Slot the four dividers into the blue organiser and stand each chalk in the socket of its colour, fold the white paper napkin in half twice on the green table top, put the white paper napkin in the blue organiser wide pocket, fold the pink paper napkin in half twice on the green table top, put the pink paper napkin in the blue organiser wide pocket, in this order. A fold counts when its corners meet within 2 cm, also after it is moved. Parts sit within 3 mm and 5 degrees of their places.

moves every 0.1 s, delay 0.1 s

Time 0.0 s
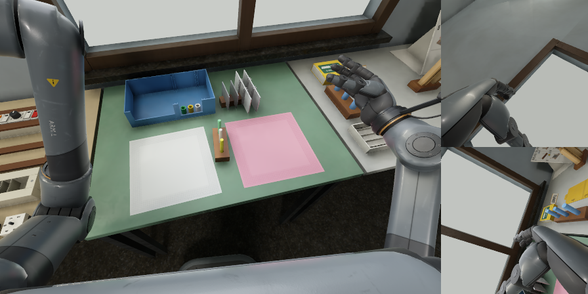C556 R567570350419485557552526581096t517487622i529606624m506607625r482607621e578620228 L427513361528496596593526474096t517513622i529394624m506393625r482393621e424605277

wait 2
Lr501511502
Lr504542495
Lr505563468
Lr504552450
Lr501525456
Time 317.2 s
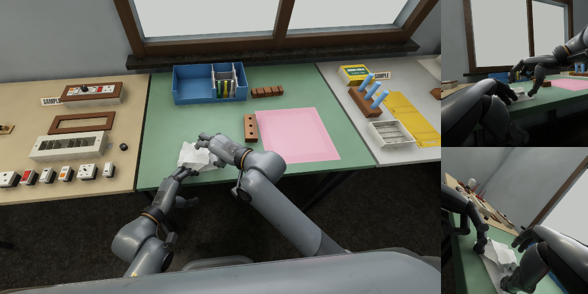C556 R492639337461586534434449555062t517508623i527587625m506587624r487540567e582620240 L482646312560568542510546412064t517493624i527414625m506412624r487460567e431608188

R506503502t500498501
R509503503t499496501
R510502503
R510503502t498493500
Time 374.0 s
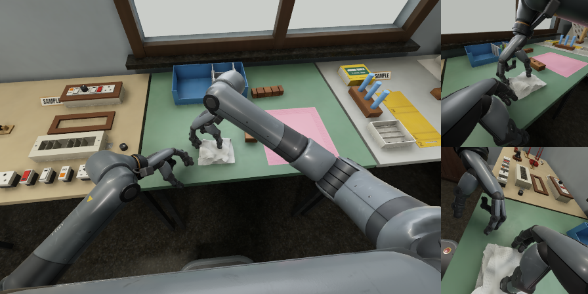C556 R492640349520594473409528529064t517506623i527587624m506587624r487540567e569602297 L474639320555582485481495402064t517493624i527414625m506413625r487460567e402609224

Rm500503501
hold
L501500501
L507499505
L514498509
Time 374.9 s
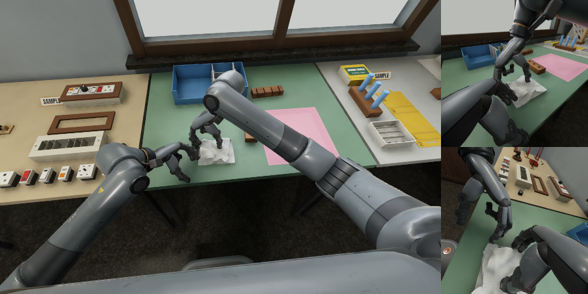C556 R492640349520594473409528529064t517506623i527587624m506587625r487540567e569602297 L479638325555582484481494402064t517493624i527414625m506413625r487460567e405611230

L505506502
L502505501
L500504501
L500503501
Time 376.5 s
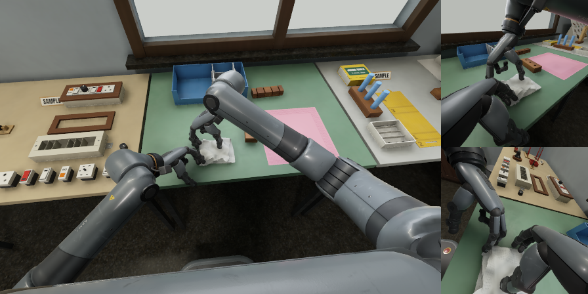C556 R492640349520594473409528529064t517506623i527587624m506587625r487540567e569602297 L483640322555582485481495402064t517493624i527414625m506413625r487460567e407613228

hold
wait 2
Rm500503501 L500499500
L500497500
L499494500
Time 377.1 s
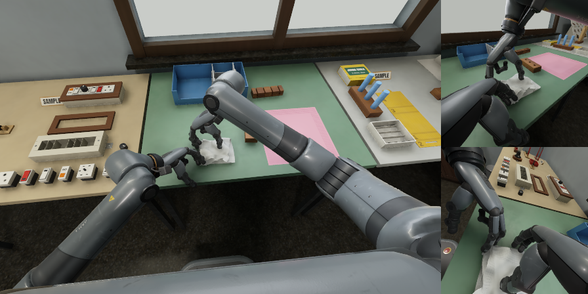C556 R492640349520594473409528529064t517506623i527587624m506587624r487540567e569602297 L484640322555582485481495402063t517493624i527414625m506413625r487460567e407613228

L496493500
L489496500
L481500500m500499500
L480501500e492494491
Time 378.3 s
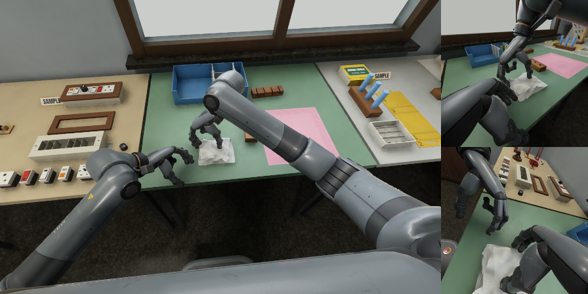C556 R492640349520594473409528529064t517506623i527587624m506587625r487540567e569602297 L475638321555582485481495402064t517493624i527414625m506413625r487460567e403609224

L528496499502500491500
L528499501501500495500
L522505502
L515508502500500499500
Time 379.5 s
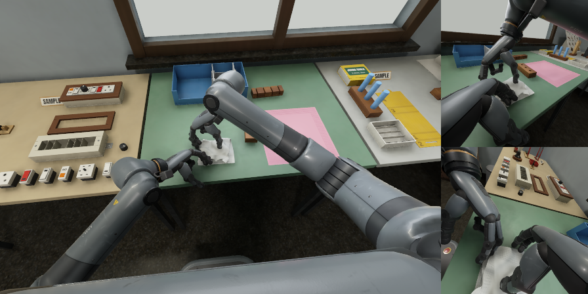C556 R492640349520594473409528529064t517506623i527587624m506587625r487540567e569602297 L489641321565575487481500402064t517493624i527414625m506413625r487460567e411615224

L495500500
L495500499
L495501499
L496501500
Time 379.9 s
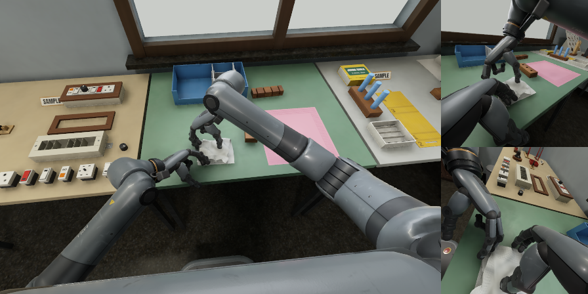C556 R492640349520594473409528529064t517506623i527587624m506587625r487540567e569602297 L487641321565575487481500402064t517493624i527414625m506413625r487460567e410614224

L498500500
hold
L500498500
L500496501
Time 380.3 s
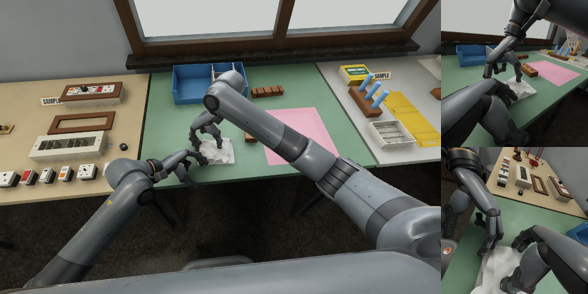C556 R492640349520594473409528529064t517506623i527587624m506587625r487540567e569602297 L486641321565575487481500402064t517493624i527414625m506413625r487460567e409613223

L498493501
L496492500
L490495500500500503500
L484499500499500506500
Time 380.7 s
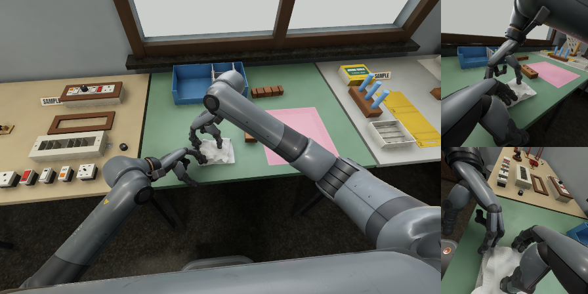C556 R492640349520594473409528529064t517506623i527587624m506587625r487540567e569602297 L485638321565575487481500402064t517493624i527414625m506413625r487460567e408613223

L481501500499500507500
L481501500498500506500
L484501500498500505500
L488501501499501504500
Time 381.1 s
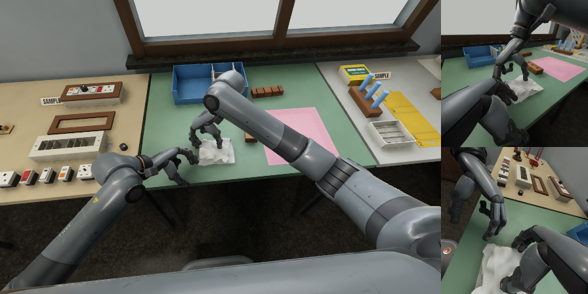C556 R492640349520594473409528529064t517506623i527587624m506587625r487540567e569602297 L477638320558580486481496402064t517493624i527414625m506413625r487460567e404610223

L493500500
L498500500500500501500
hold
hold
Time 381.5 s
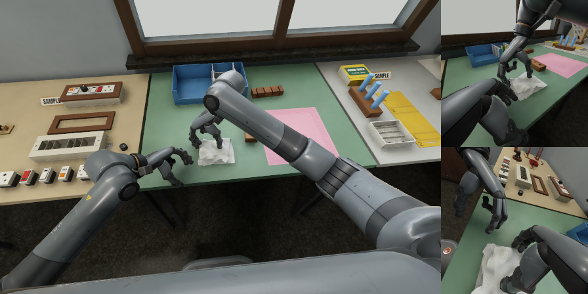C556 R492640349520594473409528529064t517506623i527587624m506587625r487540567e569602297 L474638320555582485481495402064t517493624i527414625m506413625r487460567e402609224

R500500500 L500500501501500504500
R500497500500501500500 L500500501502500508500
R500493499500504503500 L501499501503500509500
R500490497501508507500m500500499 L502498501503500510500
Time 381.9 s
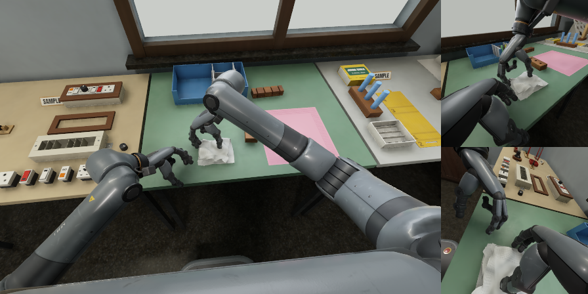C556 R492640349520594473409528530065t517506623i527587624m506589625r487540567e569601297 L474639320550586486481495402064t517493624i527414625m506413625r487460567e402609224

R499491496502511510500m500498499 L502499501503501511500
R498494495502512511500 L501499501503501510500
R498497494502512511500m500498500 L501499501502500510500
R498498494502513512500 L502500501502500510500
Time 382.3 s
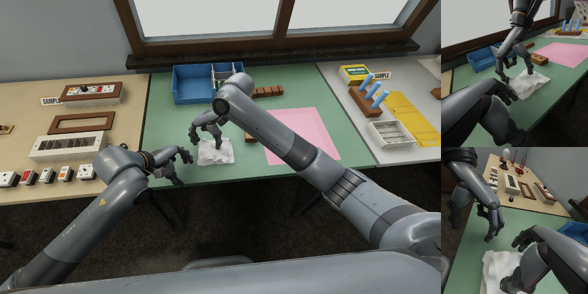C556 R491636348504596474411515543065t517506623i527587624m506588624r487540567e573606291 L474638321537592490481497402064t517493624i527414625m506413625r487460567e403610227

R498499494502513512500 L502500501503500510500
R498499494502513512500 L502500501503500510500
R498499494502512512500 L502500501503501511500
R498499494502512512500 L501500502503501511500
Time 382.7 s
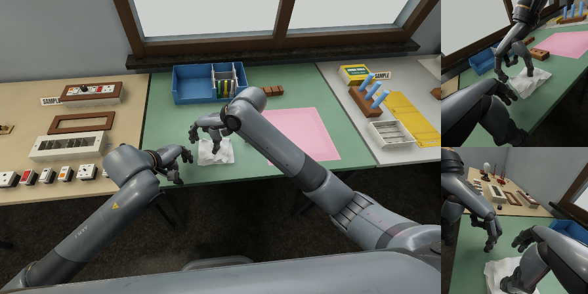C556 R489636345482596478420499560064t517506623i527587624m506587624r487540567e577612279 L474638322523597494482498402064t517493624i527414625m506413625r487460567e404611231

R497500495502513511500 L502501502502500509500
R497501494502513511500 L503501501502500508500
R498502494502511510500 L503500501502500508500
R498503494502509508500 L502500502502501507500
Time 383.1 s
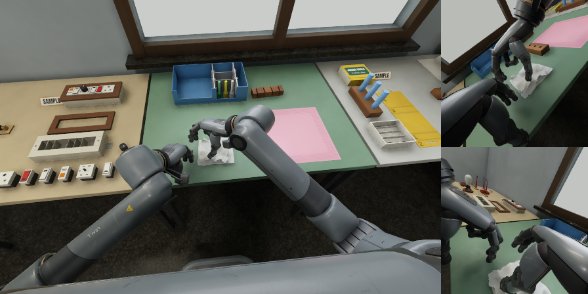C556 R487636343463592486434484573064t517506623i527587624m506587624r487540567e577618265 L474639323508600497482499402064t517493624i527414625m506413625r487460567e406612235

R498506496502506506500 L503502503502501505500
R498509496501504504500 L503502503501500503500
R498507498
L501500500
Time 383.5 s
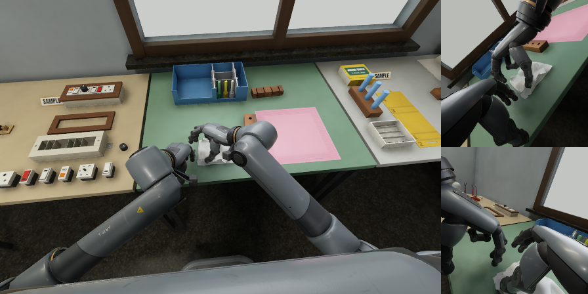C556 R486638341453588493443477579064t517506623i527587624m506587624r487540567e576621256 L475639324500600500481500402064t517493624i527414625m506413625r487460567e407613239

R500500500
hold
hold
R500503500 L502500502
R499507501 L505501503
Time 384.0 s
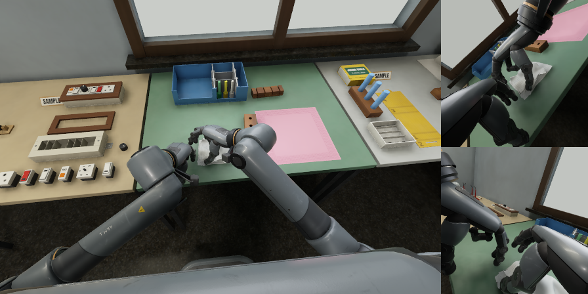C556 R486639341453588493444476579064t517506623i527587624m506587624r487540567e575621256 L475639324500600500481500402064t517493624i527414625m506413625r487460567e408613239

R498507501 L506503503
R498505500 L505504503
R499503499 L503505501
R499502499 L502505500
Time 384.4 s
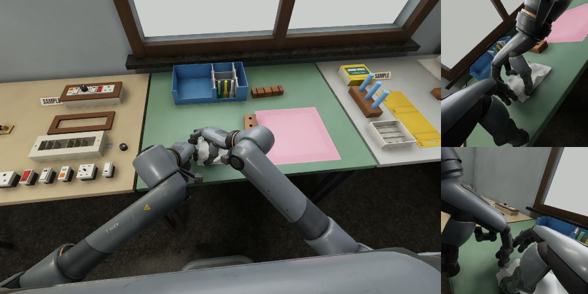C556 R485641341453588493444477579064t517506623i527587624m506587624r487540567e575621255 L477640325500600500481500402064t517493624i527414625m506413625r487460567e409614241

L501504499
L501503500
L501502500
L502501499
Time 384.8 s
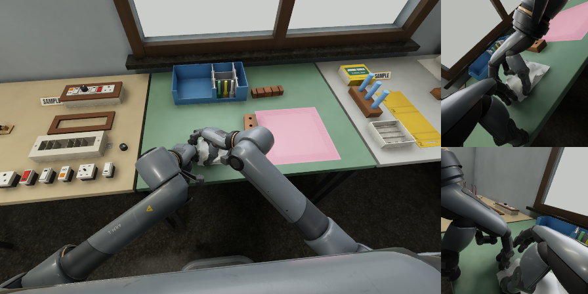C556 R485642341453588493444477579064t517507623i527587624m506587624r487540567e575621255 L478642325500600500481500402064t517493624i527414625m506413625r487460567e410614240

L503500498
L503500499
Rt500500501 L503500499i500499499
L503500499
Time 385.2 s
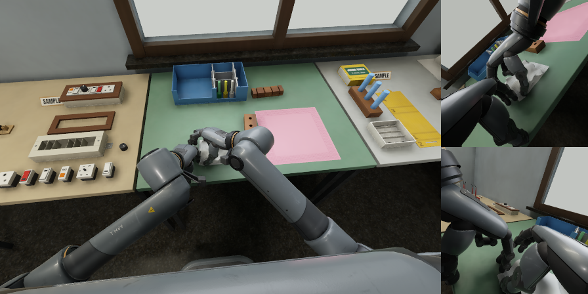C556 R485642341453588492443477579064t517507623i527587624m506587624r487540567e575621255 L479642325500600500481500402064t517493624i527414625m506413625r487460567e410614240

L503500499
L503500499
hold
hold
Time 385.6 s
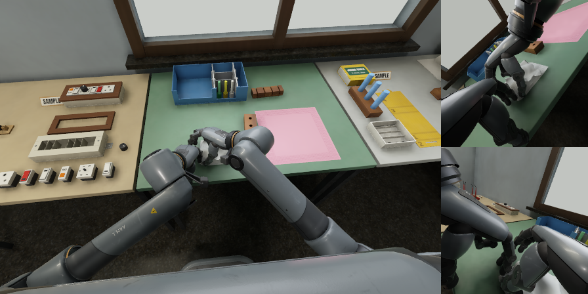C556 R485641341453588492443477579064t517507624i527587624m506587624r487540567e575621255 L480642324500600500481500402064t517493624i527413624m506413625r487460567e411615241

hold
Rt500499499
L500499500
L499497500
L498495501
L496493501
L494493500
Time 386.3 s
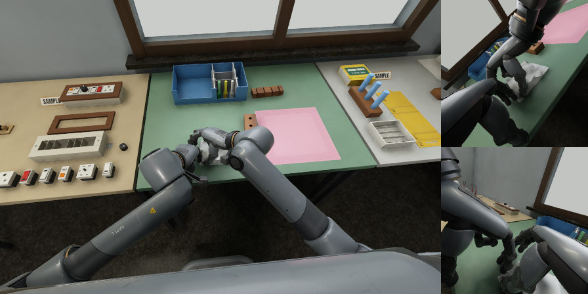C556 R485642341453588492443477579064t517507623i527587624m506587624r487540567e575621255 L480641324500600500481500402064t517493624i527413624m506413625r487460567e411615241

L491495499
R500501500 L489498499
L490500499
L493500500
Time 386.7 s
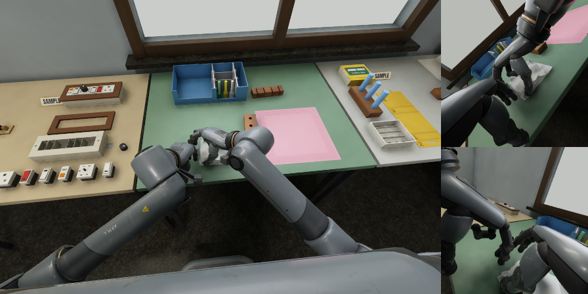C556 R485642341453588492443477579064t517507623i527587624m506587624r487540567e575621255 L477639324500600500481500402064t517493624i527413624m506413625r487460567e409613240

hold
hold
Rt499499501
hold
hold
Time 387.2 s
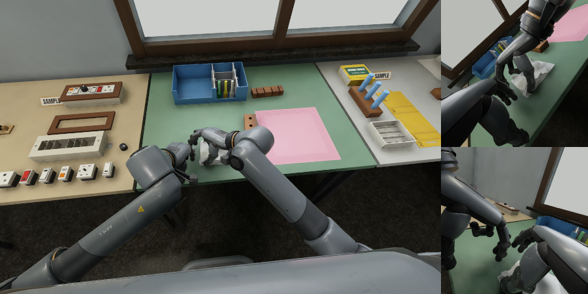C556 R485642341453588492444477579064t517507624i527587624m506587624r487540567e575621255 L475639324500600500481500402064t517493624i527413624m506413625r487460567e408613239

R500499500
R500497500t499498500
R501494500
R502492500t500500499
R504490499
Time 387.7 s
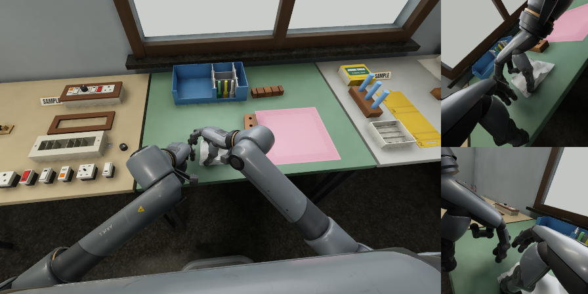C556 R485640341453588492444477579065t516506624i527587624m506587624r487540567e575621255 L475639324500600500481500402064t517493624i527413624m506413625r487460567e408613239

R505489498
R506490498
R505492499
hold
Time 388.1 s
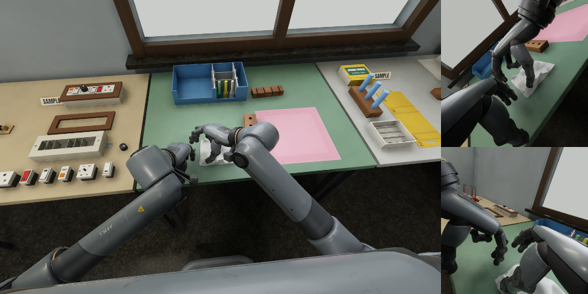C556 R487636340453588493444476579064t516506623i527587624m506587624r487540567e577621255 L475639324500600500481500402064t517493624i527413624m506413625r487460567e408613239

hold
hold
R505493495505503503500
R511486489511507505500
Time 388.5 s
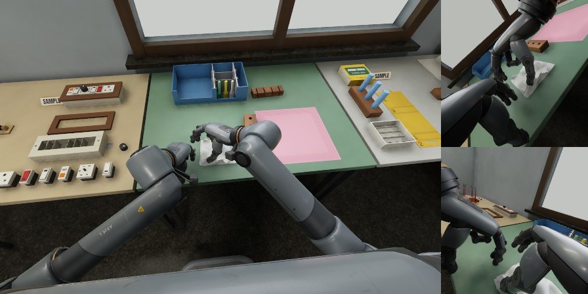C556 R488635340453588494444476579064t516506623i527587624m506587624r487540567e577620255 L475639324500600500481500402064t517493624i527413624m506413625r487460567e408613239

R517487482516511507500
R520492479520514509500
R522495477522515509500
R522496476522514509500 L500498500
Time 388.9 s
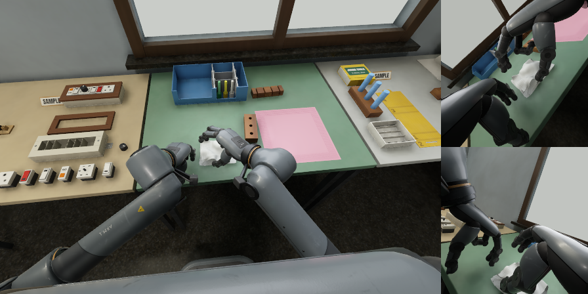C556 R495630333444580524462450578064t516506623i527587624m506587624r487540567e577621233 L475639324500600500481500402064t517493624i527413624m506413625r487460567e408613239

R522499472523513509500 L499489504499500500500
R522504466524512509500 L500481510497501501500
R520511458522508507500 L508481521493502502500
R517517453520504505500 L515487530489502502500
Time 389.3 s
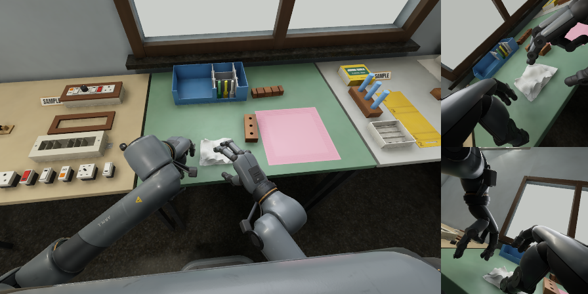C556 R505629321443558558482423561064t516506623i527587624m506587624r487540567e576611204 L475634327499600497480496402064t517493624i527413624m506413625r487460567e409613243

R513524453519501504500 L520492534487502503500
R508529456519499504500 L520495533487502503500
R501532466518497504500 L517500526490502502500
R495533478516496504500 L512506519493502501500
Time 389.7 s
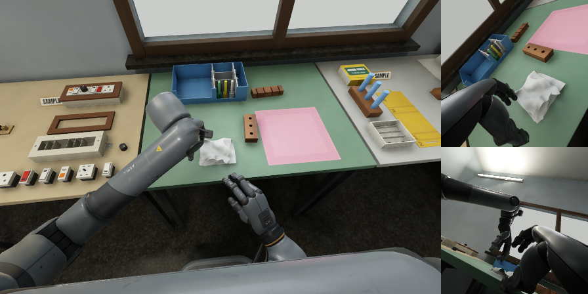C556 R509638302440536571488408537064t516506623i527587624m506587624r487540567e584602196 L482631340495597478478478405064t517493624i527413624m506413625r487460567e419611265

R493529487513496504500 L506511511496501501500
R494523492510497503500 L502512505
R496513496505498502500 L501508501500500500500
hold
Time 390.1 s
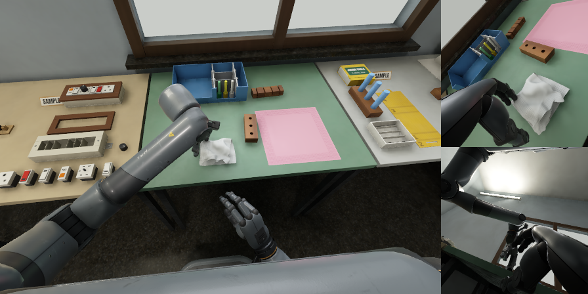C556 R507648297436520574492402519064t516506623i527587624m506587624r487540567e584608205 L485635344493596473477472407064t517493624i527413624m506413625r487460567e423609272

hold
hold
Le495497502
Le484487509
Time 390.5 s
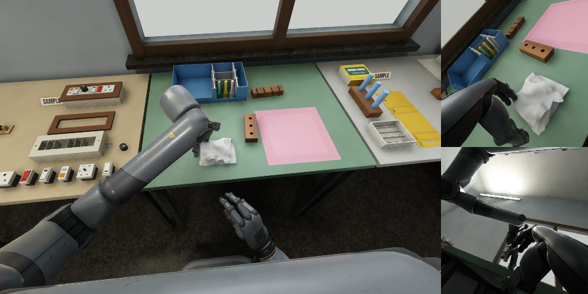C556 R507648297435520573492402519064t516506623i527587624m506587624r487540567e583609206 L485635344493596473477472407064t517493624i527413624m506413625r487460567e424609271

L500499501e473476516
Le470468519
L500499501e472465520
Le475463519
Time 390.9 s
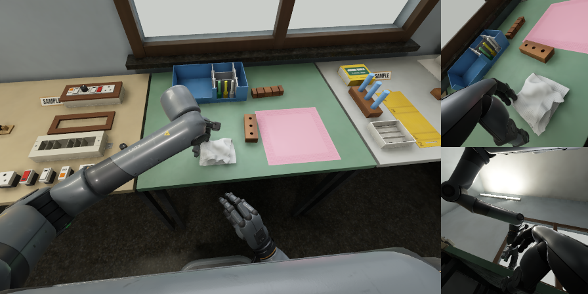C556 R507649297435520573492402519064t516506623i527587624m506587624r487540567e584609206 L485636344493596473477472407064t517493624i527413624m506413625r487460567e414601277

L500499500e479461518
Le483459518
L500499501e487459517
L500499501501500499500e491459516
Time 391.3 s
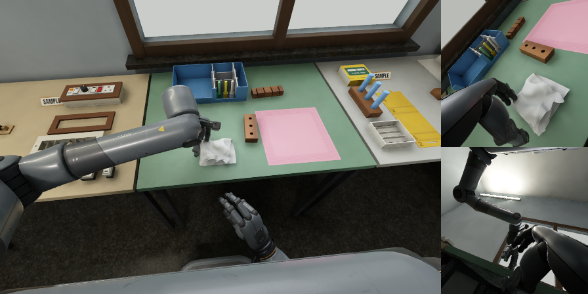C556 R507649297435520573492402519064t516506623i527587624m506587624r487540567e584609206 L485636344493596473477472407064t517493624i527413624m506413625r487460567e405584286

L501498500e494458515
L501499500e498460514
Le502459514
Le505459513
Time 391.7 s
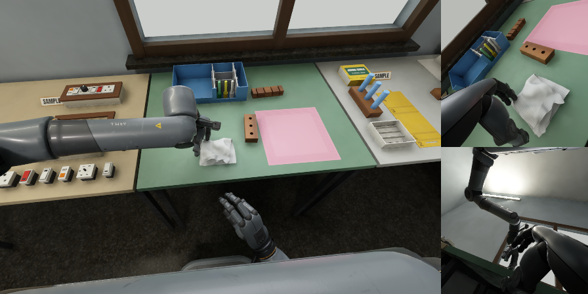C556 R507649297435520573492402519064t516506623i527587624m506587624r487540567e584609206 L485636344493596473477473407064t517493624i527413624m506413625r487460567e403566292

L501499500e508458512
Le510459511
Le513462509
L501499500e516461508
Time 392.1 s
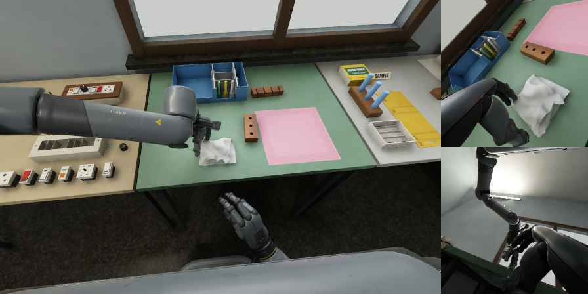C556 R507649297435520573492402519064t516506623i527587624m506587624r487540567e584609206 L485636344493596473477472407064t517493624i527413624m506413625r487460567e406549297

L501501498e514473506
L502505495
L503509495
L501510497
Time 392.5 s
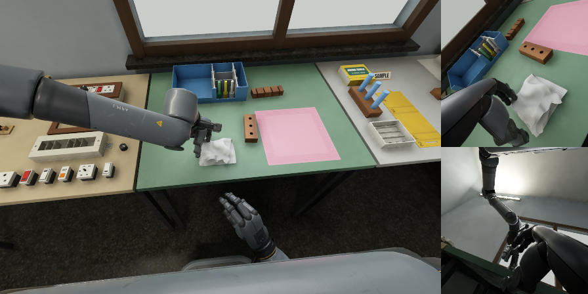C556 R507649297435520573492402519064t516506623i527587624m506587624r487540567e583609206 L486637342493596473477472407064t517493624i527413624m506413625r487460567e410538300

L500508500
L500506500
L501503495500499500500
L502501488500497500500
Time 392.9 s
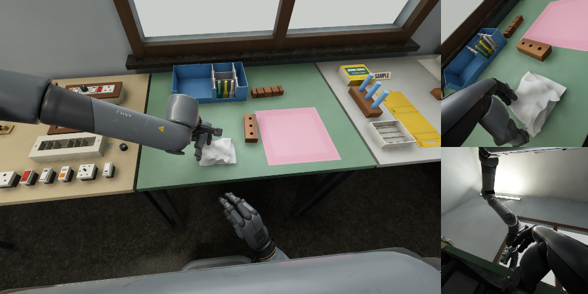C556 R507649297435520573492402519064t516506623i527587624m506587624r487540567e584609206 L486640342493596473477472407064t517493624i527413624m506413625r487460567e411541300

L502500482500495500500
L502500480500494500500
L502500478500494500500e496500498
L502500478500494500500e499500499
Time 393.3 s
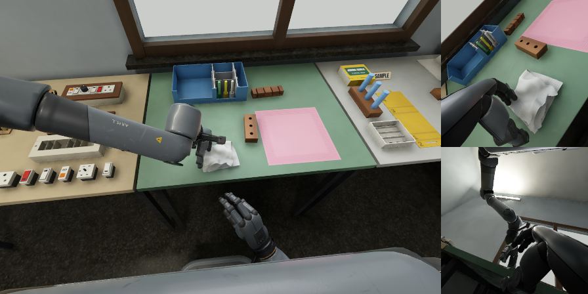C556 R507649297435520573492402519064t516506623i527587624m506587624r487540567e584609206 L487640334496596473484472405064t517493624i527413624m506413625r487460567e409542299

L502500479500494500500
L502501478500493500500
L502500478499494500500
L502500478499494500500
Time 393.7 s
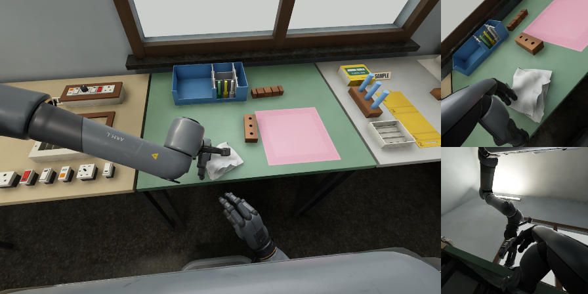C556 R507649297435520573492402519064t516506623i527587624m506587624r487540567e584609206 L488640325498596473494473404064t517493624i527413624m506413625r487460567e408543299

L502500481500494500500
L502500484500495500500
L502498489e502498501
L501496495
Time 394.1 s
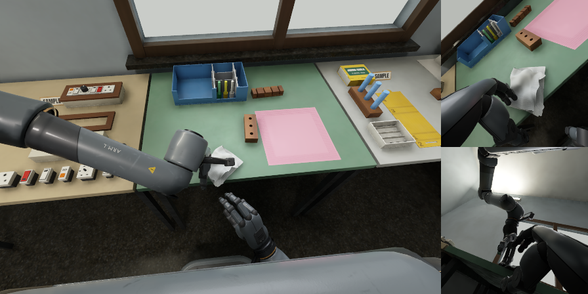C556 R507649297435520573492402519064t516506623i527587624m506587624r487540567e584609206 L489640317501596472501472404064t517493624i527413624m506413625r487460567e407545298

L499490498500500498500
L495483497501501496500
L490483494503502491500
L486488491504502487500
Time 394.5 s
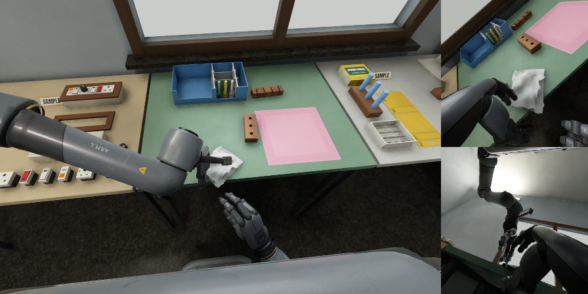C556 R507649297435520573492402520064t516506623i527587624m506587624r487540567e583609206 L488635316505596474499474404064t517493624i527413624m506413625r487460567e405542296

L484494488504502484500e461501463
L485497488505503483500e472484468
L485499488505503483500e479477471
L485499488504503483500e475494463
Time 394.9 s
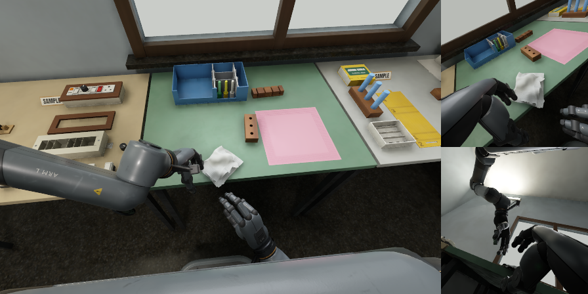C556 R507648297435520573492402519064t516506623i527587624m506587624r487540567e584609206 L483632311527594480490482402064t517493624i527413624m506413625r487460567e391540283

R496501501 L485500487503503483500
R489500504 L484500486504503483500
R485500506 L485504482504503486500
R485500507 L488510479503502490500
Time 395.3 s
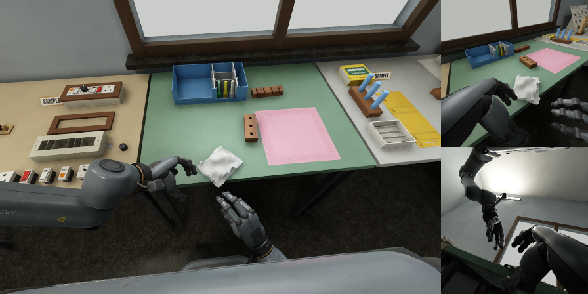C556 R504649298435520573492402519064t516506623i527587624m506587624r487540567e583610207 L478631306549586484483491402064t517493624i527413624m506413625r487460567e380541265

R486500507 L493513479502501494500
R487500506 L496512483501501497500
R491500503 L499508489
R496500501
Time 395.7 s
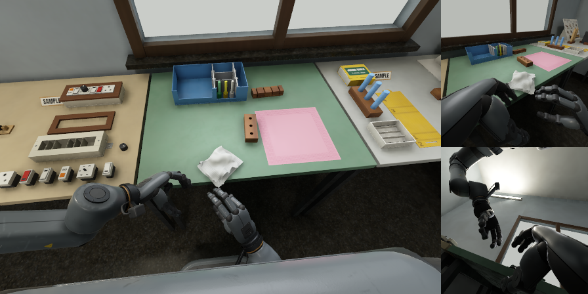C556 R498649301435520573492402519064t516506623i527587624m506587624r487540567e578613209 L475636298555582486481495402064t517493624i527413624m506413625r487460567e375548251

hold
hold
R502500500500499500500 L501499502
R508500500501496499500 L500493509499499500500
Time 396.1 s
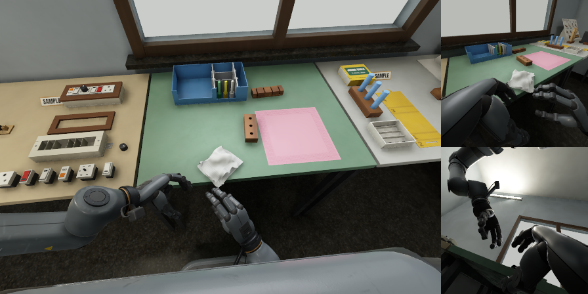C556 R497649301435520573492402519064t516506623i527587624m506587624r487540567e578613209 L475636297555582485481495402064t517493624i527413624m506413625r487460567e375549251

R516500501501494498500 L501486519499499501500
R521500501501492498500 L504481531501501506500
R522500501501491499500 L508480539502503511500
R520499501501492499500 L510485541502504517500
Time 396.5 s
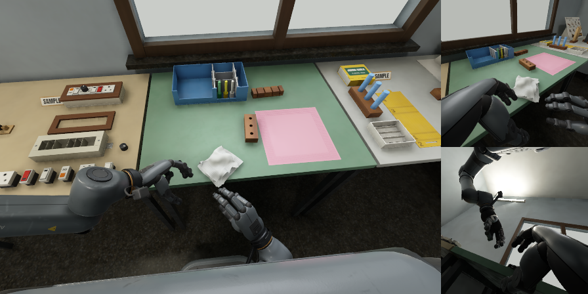C556 R504649301429521567488402517064t516506623i527587624m506587624r487540567e585612212 L476630307550585485481494402064t517493624i527413624m506413625r487460567e377544256

R517500501500494499500 L511491539503505521500
R510500500 L511494536504505522500
R503500500500499500500 L511495532504504521500
L510496528503503518500
